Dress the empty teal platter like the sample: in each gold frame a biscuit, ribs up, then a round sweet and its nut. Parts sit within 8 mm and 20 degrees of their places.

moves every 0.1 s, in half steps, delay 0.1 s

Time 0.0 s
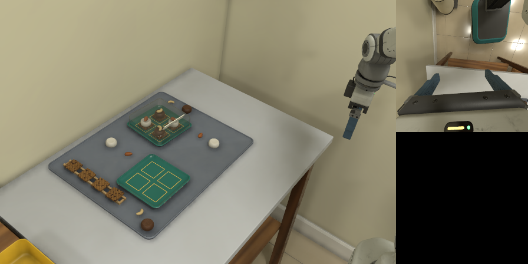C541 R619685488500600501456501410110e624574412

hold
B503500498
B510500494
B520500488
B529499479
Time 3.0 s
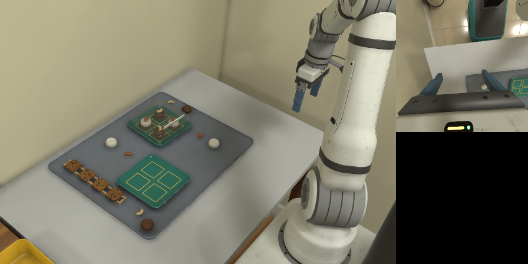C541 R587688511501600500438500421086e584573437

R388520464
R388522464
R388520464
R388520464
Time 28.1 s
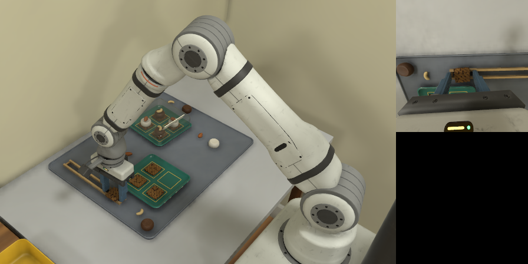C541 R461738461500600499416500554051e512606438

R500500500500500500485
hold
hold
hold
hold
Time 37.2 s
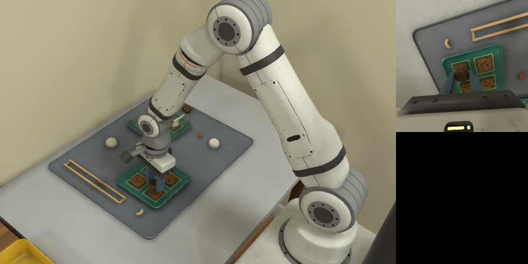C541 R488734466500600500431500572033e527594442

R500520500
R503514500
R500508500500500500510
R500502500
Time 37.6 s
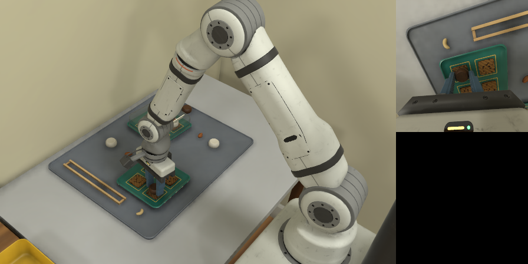C541 R488737466500600500431500572033e525596443

hold
hold
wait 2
R500488500
R499472501
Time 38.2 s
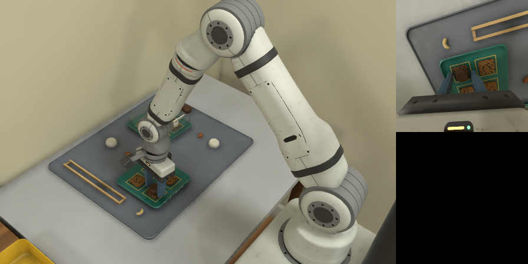C541 R488737466500600500431500572043e525596443

R490454513
R478446529
R457454556
R439468578500500500503
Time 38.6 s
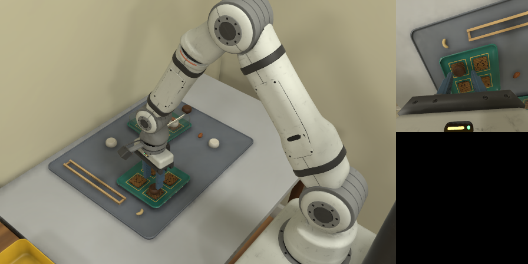C541 R485728470500600500431500572043e529592442

R430484590
R428494592
R428500592
R428504592
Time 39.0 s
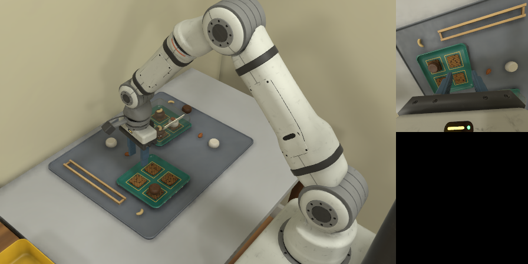C541 R471724488500600500431500572046e523602451

R428506592
R430508590
R436512580
R446516567
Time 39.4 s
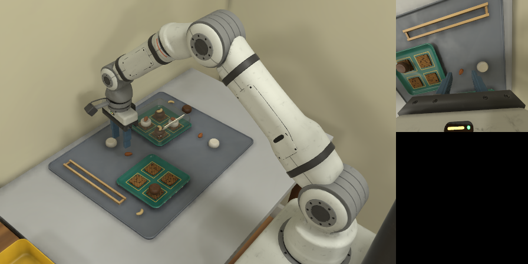C541 R457726506500600500431500572046e516617460

R463520545
R479520524
R493514510
R500508503
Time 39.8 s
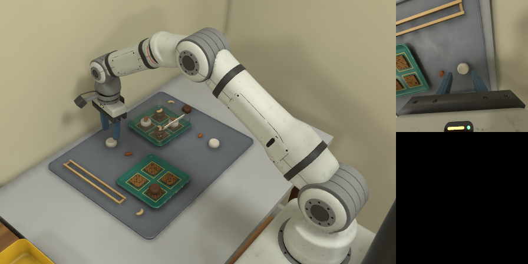C541 R450730514500600500431500572046e513626464

R500502500
hold
hold
R500518500
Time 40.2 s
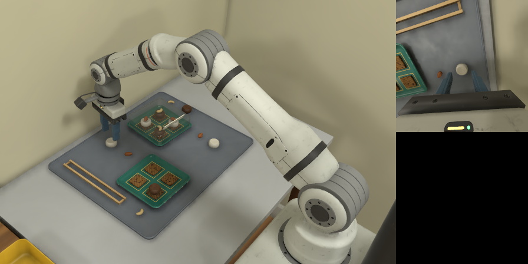C541 R450730514500600500431500572046e513626464

R500534500
R500544500
R500538500
R501524499
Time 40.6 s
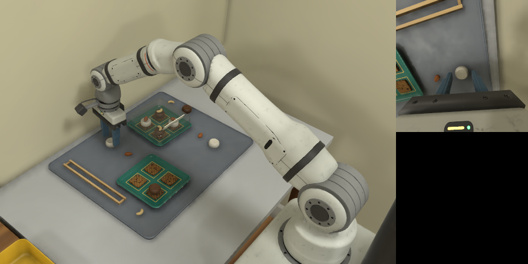C541 R450738515500600500431500572046e512630465

R501514499
hold
hold
R500498500500500500484
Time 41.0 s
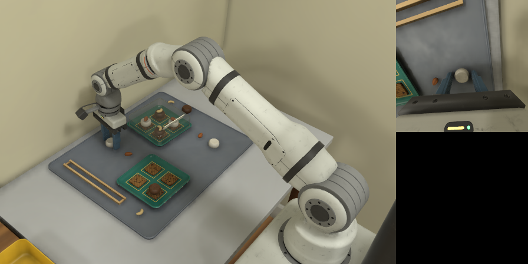C541 R450739514500600500431500572046e511631465

hold
hold
hold
hold
hold
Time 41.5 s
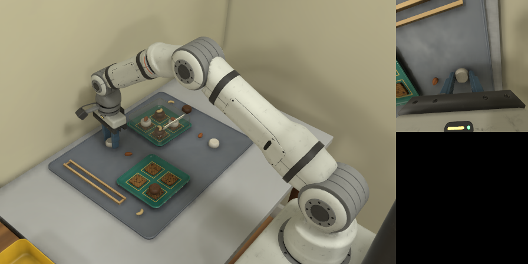C541 R450739514500600500431500572033e511631465

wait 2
R503486494
R508472486
R523462464
R538464440
R551468418
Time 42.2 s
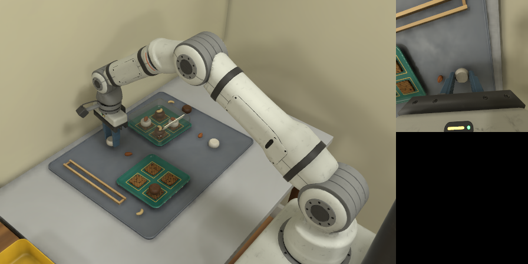C541 R453734510500600500431500572033e514621461

R559474407
R563480403
R563484403
R562490407
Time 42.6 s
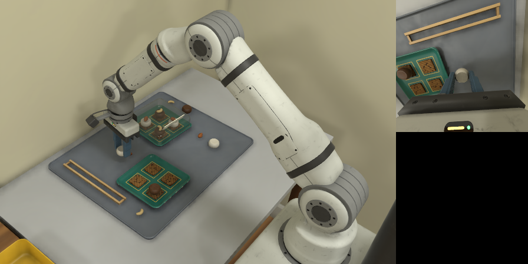C541 R465729491500600501431499572033e520605451

R555496414
R538508440
R522516466
R510516487
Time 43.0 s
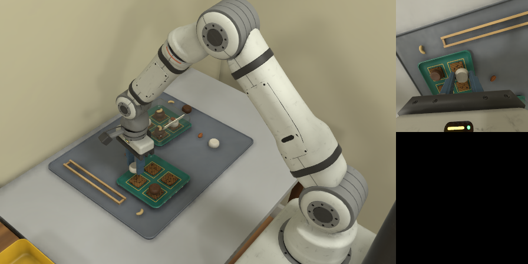C541 R475730476500600501431499572033e523599445

R504510496
hold
R500502500
hold
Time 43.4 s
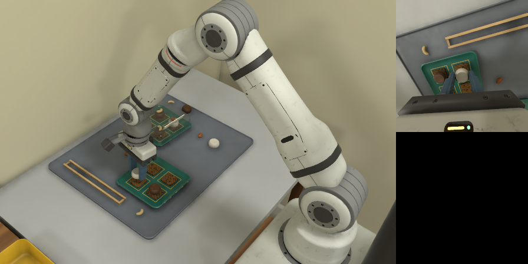C541 R475732475500600500431500572033e523599445

hold
hold
R500508500
R500518503
R500524503
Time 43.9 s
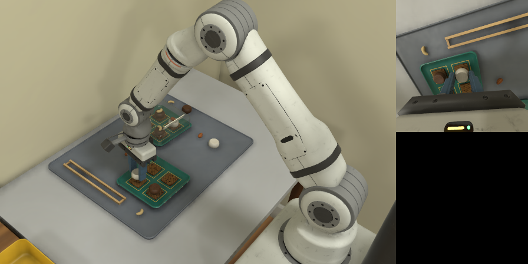C541 R475733475500600500431500572033e522600446

R501522501
R501514499
R500506500500500500510
R500502500
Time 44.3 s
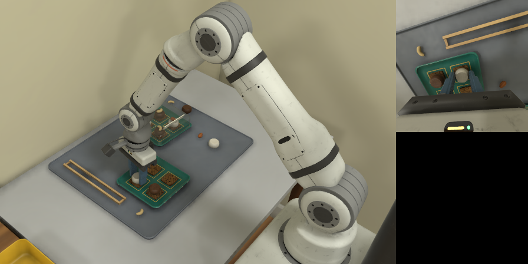C541 R475737476500600500431500572033e520602447

hold
R500500500
hold
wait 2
R500486500
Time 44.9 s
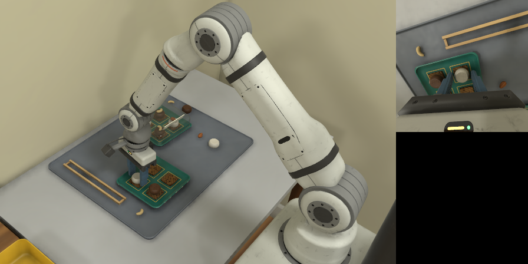C541 R475737476500600500431500572043e520602447

R501472501
R513452510
R527444521
R552448541
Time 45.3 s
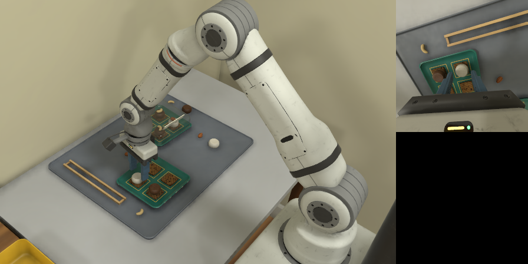C541 R478729478500600500431500572043e525597446

R575460558500500500503
R589474572
R593484573
R590494573
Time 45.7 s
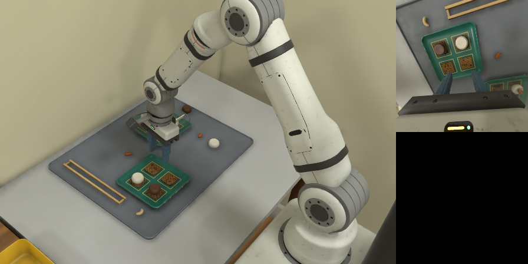C541 R494723491499600500431500572046e537592451

R590498573
R592500575
R593502573
R592508572
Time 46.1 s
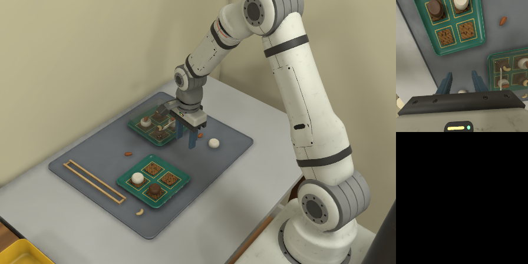C541 R513723506500600500431500572046e547591459

R589512572
R579520565
R566526553
R542528532
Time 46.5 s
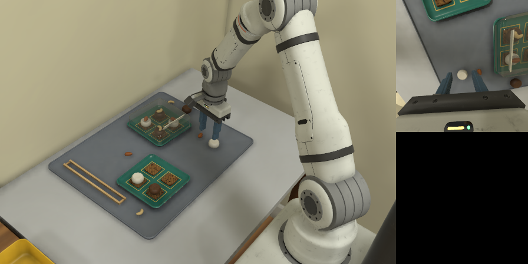C541 R529726519500600500431500572046e554594468

R520526517500500500500
R506518506
R501512501
hold
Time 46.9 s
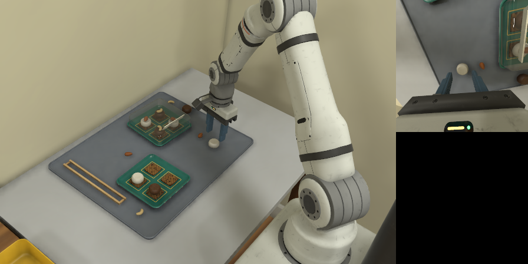C541 R532730521500600500431500572046e555597471

hold
hold
R499516499
R497534500
R497542500
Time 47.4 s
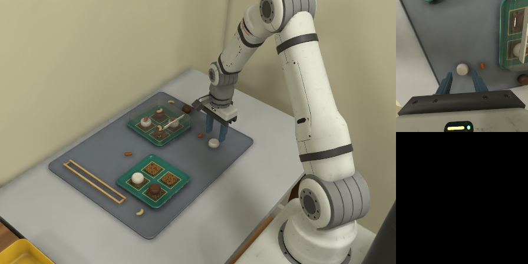C541 R531733521500600500431500572046e554599473

R499538501
R500524500
R500514500
hold
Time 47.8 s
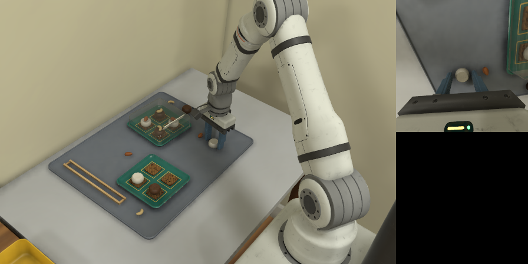C541 R531739521500600500431500572046e552603476

hold
R500500500500500500484
hold
hold
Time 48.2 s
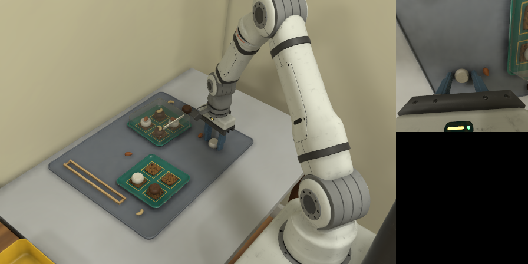C541 R531740521500600500431500572045e552603476

hold
hold
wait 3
R499488496
R493476490
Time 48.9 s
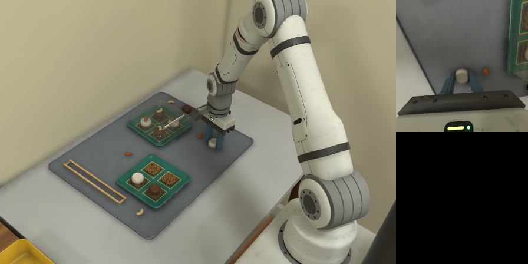C541 R531740521500600500431500572033e552602475

R478466474
R464466454
R446470432
R435476418
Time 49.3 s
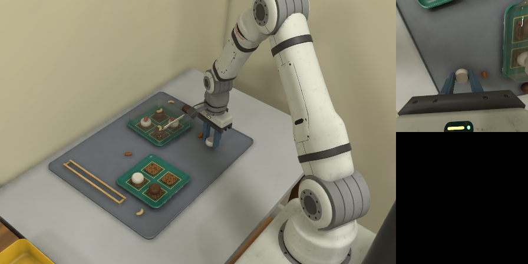C541 R526733514500600500431500572033e550597468

R429480409
R429484409
R429486409
R429490409
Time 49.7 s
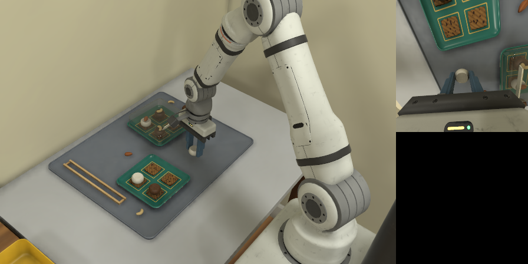C541 R512730496500600500431500572033e542592456

R435496418
R446502432
R464510454
R480516475
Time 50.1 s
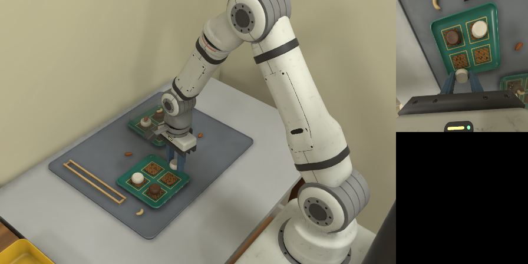C541 R499729481500600500431500572033e535591449

R493514490
R497508497
R500504500500500500500
hold
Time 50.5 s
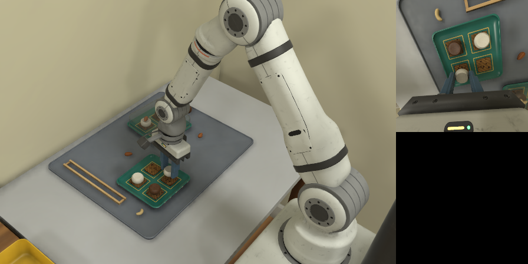C541 R498732479500600500431500572033e533593449

hold
R500498500
hold
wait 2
R500510500
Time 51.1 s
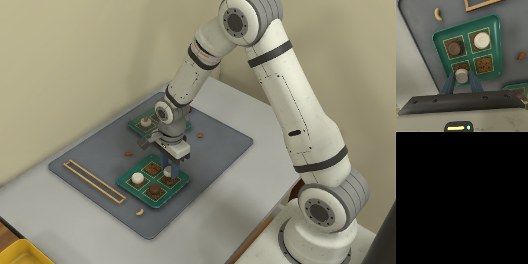C541 R498732479500600500431500572033e533593449

R501520499
R501524499
R500522500
R500514500
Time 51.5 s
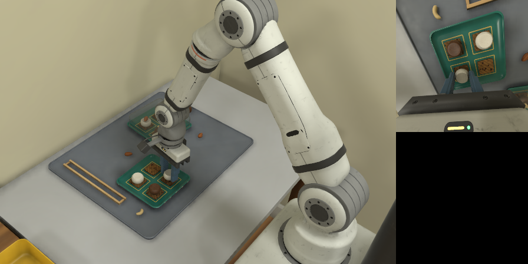C541 R498736479500600500431500572033e531595451

R500508500500500500510
hold
hold
hold
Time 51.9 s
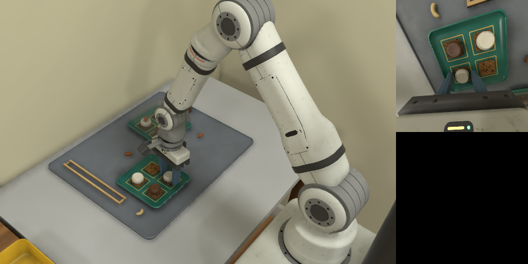C541 R498737479500600500431500572043e531596451

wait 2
R500484500
R501466504
R503442520
R505430541
